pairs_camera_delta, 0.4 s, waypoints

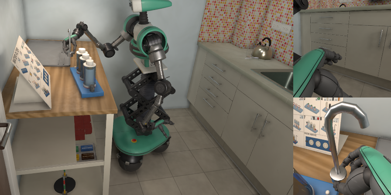R -517 -306 1641, 16 98 -15, -91 9 -41, 19, tips 15 24 124, 15 71 125, 7 45 62, -10 42 56, -22 41 51. L 169 240 1792, 76 60 24, -44 75 -49, 96, tips 15 12 123, 21 -106 124, 4 -106 125, -13 -107 122, -28 -104 102. Base. Camera 1532, 12 -88 -47

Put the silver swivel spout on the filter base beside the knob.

R: position x=+10 y=+18 z=+5 rotation rx=+0.3 ry=-1.7 rz=-1.0 grip=-15 thumb thumb_x=+5 thumb_y=+42 thumb_z=-19 index index_x=+7 index_y=-43 index_z=-21 middle middle_x=+0 middle_y=+0 middle_z=+0 ring ring_x=+0 ring_y=+0 ring_z=+0 little little_x=+0 little_y=+0 little_z=+0 | L: position x=+0 y=+0 z=+0 | base forward=+0 left=+0 turn_left=+0.0
